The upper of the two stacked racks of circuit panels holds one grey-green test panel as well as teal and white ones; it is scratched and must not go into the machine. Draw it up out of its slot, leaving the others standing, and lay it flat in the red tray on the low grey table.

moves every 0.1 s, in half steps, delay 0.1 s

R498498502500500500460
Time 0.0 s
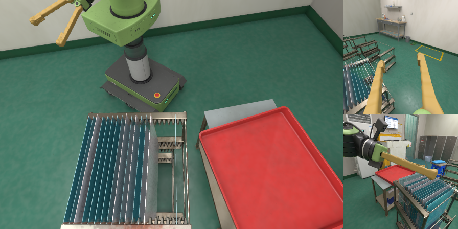C561 R397594374436529429423474558096e432483519

R502502496502498498460
R513508487502498498460
R525514475504496496460
R538522464506494494460
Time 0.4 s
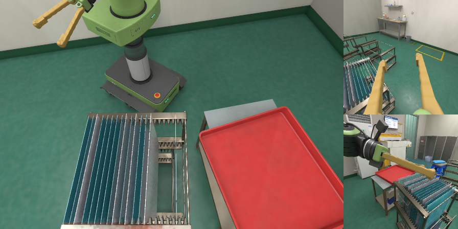C561 R399596372437530428422474557082e432483518

R550526456508490492460
R561534445510488490460
R569538439511488488500
R573542437511488488500
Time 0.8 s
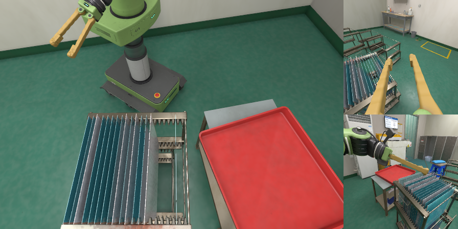C561 R411602362444538427417474550047e432482506

R573542435513486489500
R573542435513486487500
R573542437513486487500
R575542435511486488500
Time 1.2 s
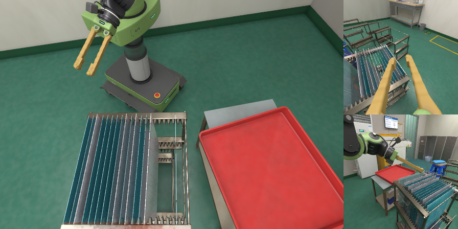C561 R428612348454548426411477541029e436482490

R575542435511486488500
R573542437511486488500
R573542437511486488500
R573544437511486488500
